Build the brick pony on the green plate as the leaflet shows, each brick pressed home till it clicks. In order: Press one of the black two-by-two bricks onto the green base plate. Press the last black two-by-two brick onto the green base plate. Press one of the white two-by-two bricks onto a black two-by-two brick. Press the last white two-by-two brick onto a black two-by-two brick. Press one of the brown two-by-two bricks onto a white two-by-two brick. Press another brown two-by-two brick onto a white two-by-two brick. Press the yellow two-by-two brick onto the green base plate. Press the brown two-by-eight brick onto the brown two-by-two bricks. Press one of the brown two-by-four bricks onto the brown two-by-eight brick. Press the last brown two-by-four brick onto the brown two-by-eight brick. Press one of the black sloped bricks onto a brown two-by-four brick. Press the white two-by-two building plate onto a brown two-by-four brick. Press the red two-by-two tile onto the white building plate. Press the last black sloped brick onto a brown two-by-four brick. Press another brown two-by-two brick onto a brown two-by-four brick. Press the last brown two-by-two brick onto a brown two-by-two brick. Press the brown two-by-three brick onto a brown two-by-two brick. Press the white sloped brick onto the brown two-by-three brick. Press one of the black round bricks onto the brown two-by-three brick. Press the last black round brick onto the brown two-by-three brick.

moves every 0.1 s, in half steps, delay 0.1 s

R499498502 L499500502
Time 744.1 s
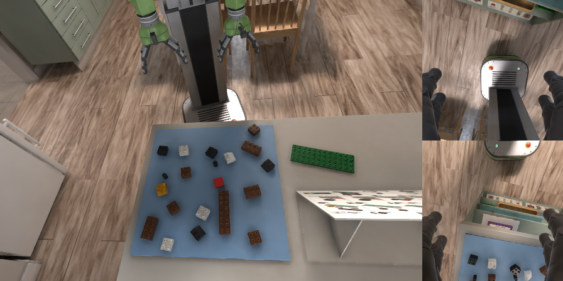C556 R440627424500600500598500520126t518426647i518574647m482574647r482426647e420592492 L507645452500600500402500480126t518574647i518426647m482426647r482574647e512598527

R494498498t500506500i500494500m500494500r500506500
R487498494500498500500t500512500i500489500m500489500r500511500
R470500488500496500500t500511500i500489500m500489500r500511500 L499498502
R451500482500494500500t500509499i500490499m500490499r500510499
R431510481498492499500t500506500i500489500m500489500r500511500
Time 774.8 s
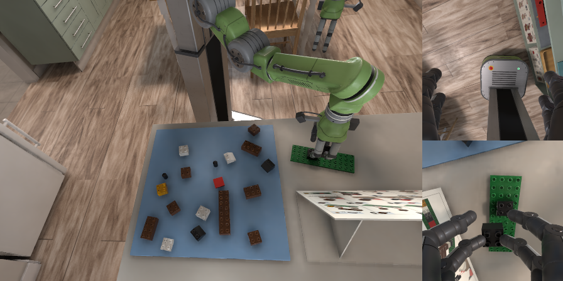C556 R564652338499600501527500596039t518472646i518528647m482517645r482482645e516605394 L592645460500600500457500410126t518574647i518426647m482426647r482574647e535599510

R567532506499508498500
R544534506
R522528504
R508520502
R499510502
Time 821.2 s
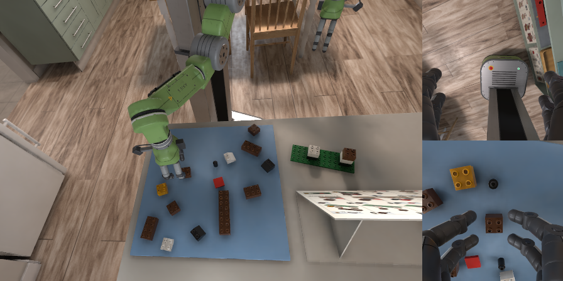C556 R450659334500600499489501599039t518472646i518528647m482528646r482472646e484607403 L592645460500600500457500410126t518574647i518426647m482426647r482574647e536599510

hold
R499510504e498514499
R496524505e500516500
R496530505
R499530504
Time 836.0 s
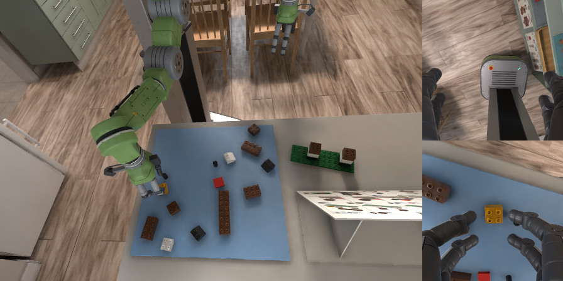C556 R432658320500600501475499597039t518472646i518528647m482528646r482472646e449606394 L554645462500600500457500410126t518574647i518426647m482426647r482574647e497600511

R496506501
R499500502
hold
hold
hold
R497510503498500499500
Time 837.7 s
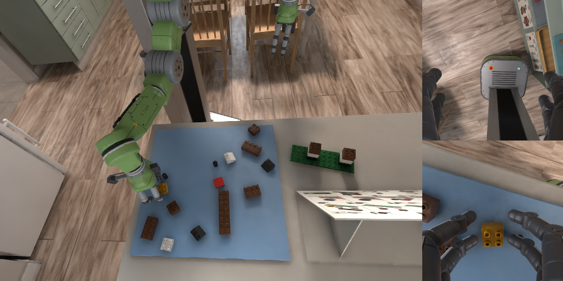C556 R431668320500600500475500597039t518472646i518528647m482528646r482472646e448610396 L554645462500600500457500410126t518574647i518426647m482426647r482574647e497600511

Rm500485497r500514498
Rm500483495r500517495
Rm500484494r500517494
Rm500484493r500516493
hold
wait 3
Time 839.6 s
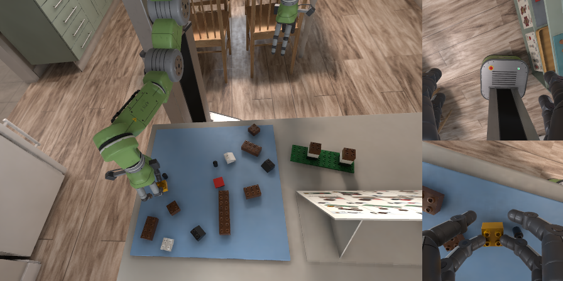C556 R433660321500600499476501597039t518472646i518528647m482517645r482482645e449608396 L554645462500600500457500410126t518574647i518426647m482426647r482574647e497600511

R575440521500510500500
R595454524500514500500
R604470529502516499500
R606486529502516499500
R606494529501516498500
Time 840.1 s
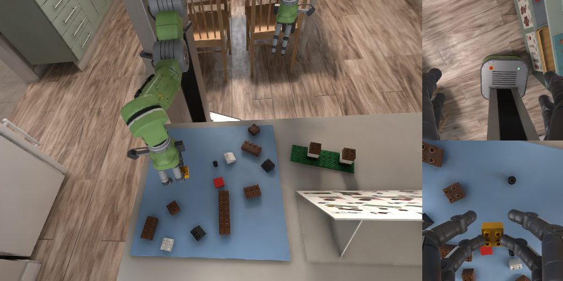C556 R458649328499600499488501599039t518472646i518528647m482517645r482482645e455606402 L554645463500600500457500410126t518574647i518426647m482426647r482574647e497600511

R608500530501516498500
R608500530501518498500
R608500530501518498500
R609502528501516498500
R609504528501516498500
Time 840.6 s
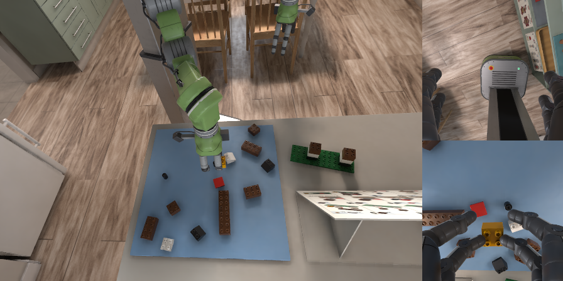C556 R486650335499600499504501600039t518472646i518528647m482517645r482482645e461609405 L554645462500600500457500410126t518574647i518426647m482426647r482574647e497600511

R609504526501518498500
R609504526501518498500
R609506526501516496500
R609508528501514496500
R606508529501514498500
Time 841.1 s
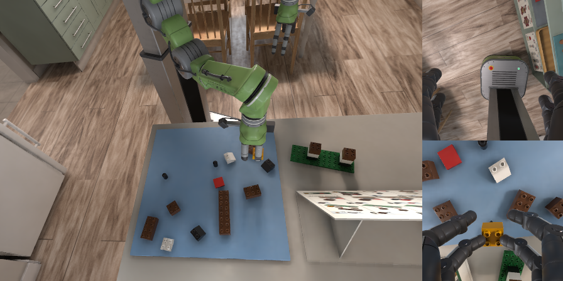C556 R515652342499600500519500598039t518472646i518528647m482517645r482482645e471610401 L554645462500600500457500410126t518574647i518426647m482426647r482574647e497600511

R606510531499514498500
R601512532499512498500
R590514529501510498500
R572516524501510498500
R549524518
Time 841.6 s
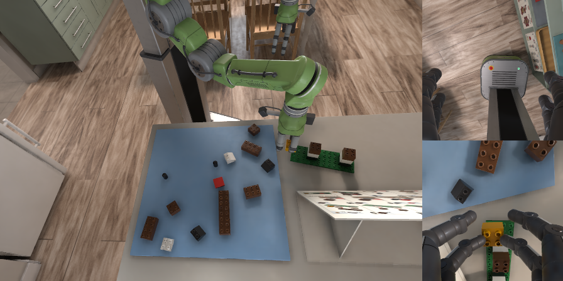C556 R540656349499600500529500596039t518472646i518528647m482517645r482482645e484610398 L554645463500600500457500410126t518574647i518426647m482426647r482574647e497600512

R526528511499504498500
R511524507
R503518503
R500510500
R498504501
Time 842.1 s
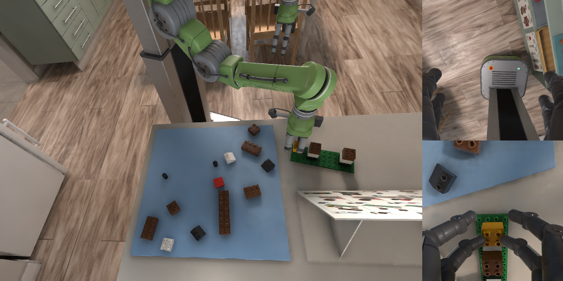C556 R544662350499600500531501595039t518472646i518528647m482517645r482482645e485612398 L554645463500600500457500410126t518574647i518426647m482426647r482574647e497600512

hold
hold
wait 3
R498498499
hold
hold
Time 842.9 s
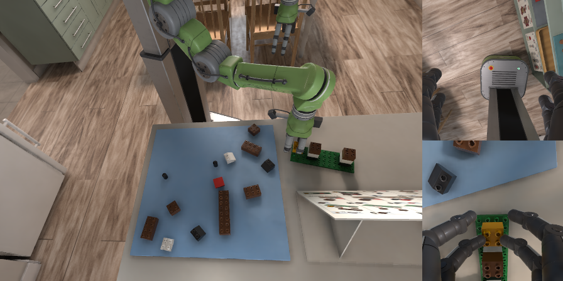C556 R544662350500600499531501595039t518472646i518528647m482517645r482482645e485612398 L554645463500600500457500410126t518574647i518426647m482426647r482574647e497600512

hold
R498506501
R496514501500498500500
R498516501
R498514501
R498508501
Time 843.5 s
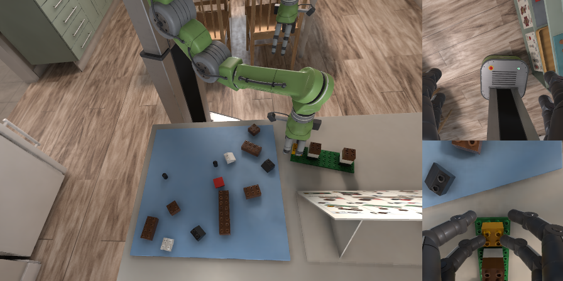C556 R544665350499600500530501595039t518472646i518528647m482517645r482482645e484613398 L554645463500600500457500410126t518574647i518426647m482426647r482574647e497600512

R498504501
hold
R499500502
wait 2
R498500501
R498502501
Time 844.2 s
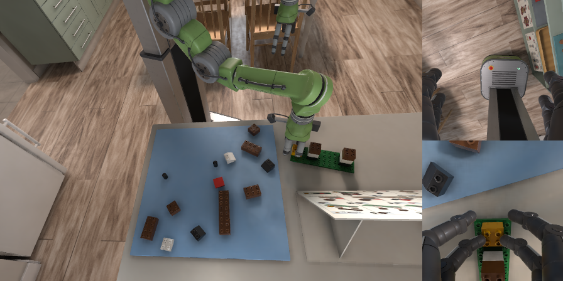C556 R543666350500600500530501595039t518472646i518528647m482517645r482482645e484613398 L554645463500600500457500410126t518574647i518426647m482426647r482574647e497600512

R497504503
R499506502
R499512502
R498516501
R498524501501500502500
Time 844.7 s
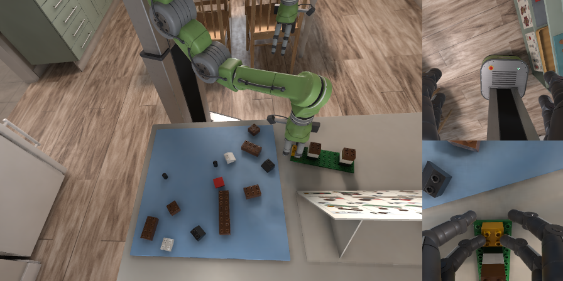C556 R544668350500600499530501595039t518472646i518528647m482517644r482482645e484613399 L554645463500600500457500410126t518574647i518426647m482426647r482574647e497600512

R498528501503500505500
R498528501
R498524501
R498510501501500502500
R498498501500500500500
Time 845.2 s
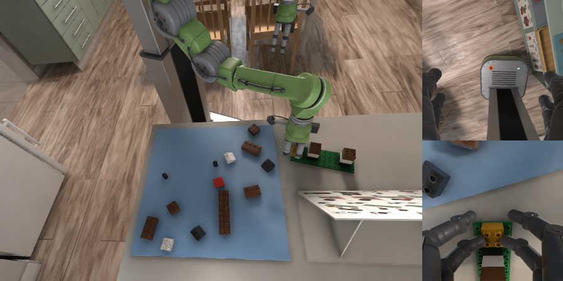C556 R544668350500600499530501595039t518472646i518528647m482517643r482482644e484613398 L554645463500600500457500410126t518574647i518426647m482426647r482574647e497600511

R498494501
hold
hold
hold
hold
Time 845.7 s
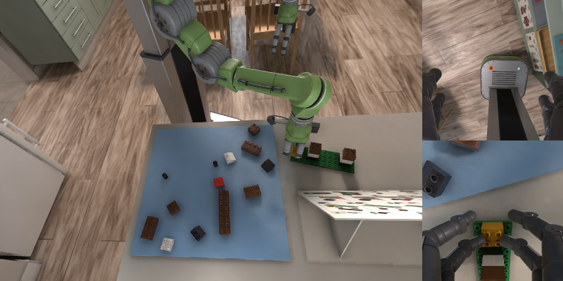C556 R543668350500600499530501595039t518472646i518528647m482517644r482482644e484614399 L554645463500600500457500410126t518574647i518426647m482426647r482574647e497600512

hold
hold
Rm500510499r500490499
R498498501m500508498r500491499
Rm500508498r500491499
Rm500511502r500491501
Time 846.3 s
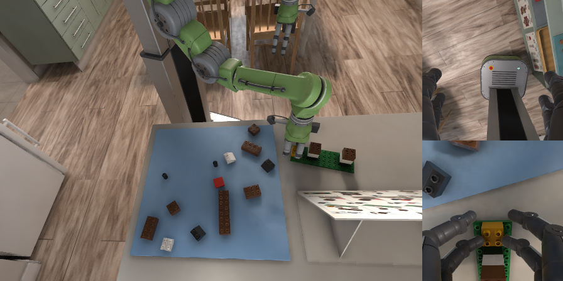C556 R543668350500600499530501595039t518472646i518528647m482523642r482475643e484614399 L554645462500600500457500410126t518574647i518426647m482426647r482574647e497600512

Rm500506503r500495502
Rm500503503r500498503
Rm500500502
hold
hold
R498488501i500499499
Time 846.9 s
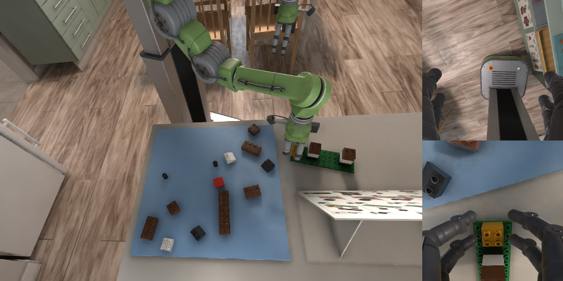C556 R543668350500600499530501595039t518472646i518528647m482530646r482470646e484614399 L554645463500600500457500410126t518574647i518426647m482426647r482574647e497600512

R496476499500502500500i500501500m500498501r500502500
R488456492500508500500i500501500
R476444483500514500500m500498500
R461440468500524500500
R447448458502534501500
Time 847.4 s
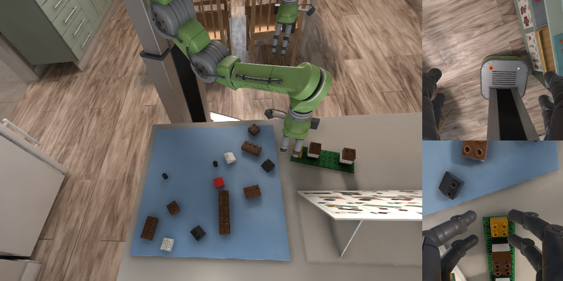C556 R539657346500600499540501592040t518472646i518528647m482528647r482472646e483611397 L554645463500600500457500410126t518574647i518426647m482426647r482574647e497600512

R440460452502538501500
R441472451500538500500
R441482451499538502500
R440488452499538502500
R440492452500538500500
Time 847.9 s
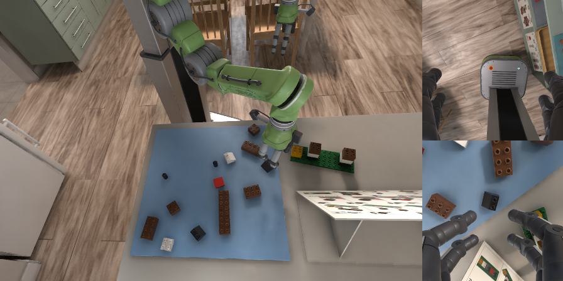C556 R523650333500600500569500572040t518472646i518528647m482528646r482472646e478609392 L554645462500600500457500410126t518574647i518426647m482426647r482574647e497600511

R440494452500540500500
R439498452500540500500
R439500450499538502500
R439502450499538502500
R439504450500538500500
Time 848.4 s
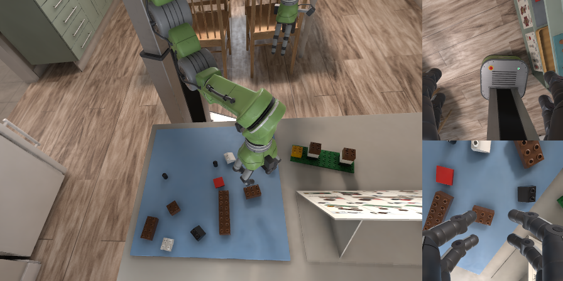C556 R507650319500600500590500543040t518472646i518528647m482528646r482472646e474609385 L554645462500600500457500410126t518574647i518426647m482426647r482574647e497600512

R437508449500538500500
R435512449498538499500
R437518451498536499500
R440524454498534501500
R450532463499528502500
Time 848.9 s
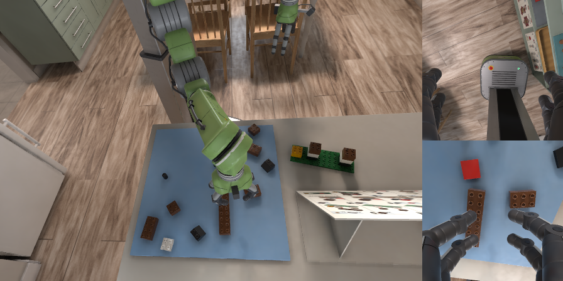C556 R491654305500600500600500510040t518472646i518528647m482528646r482472646e469608377 L554645462500600500457500410126t518574647i518426647m482426647r482574647e497600512

R462538473498520499500
R479532486498512499500
R490520497
R497508503
hold
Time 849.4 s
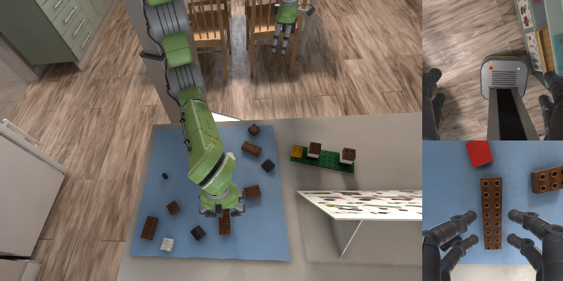C556 R485662301500600501600500499040t518472646i518528647m482528646r482472646e467609375 L554645462500600500457500410126t518574647i518426647m482426647r482574647e497600511

hold
hold
R501510502
R501522504500502500500
R499528504
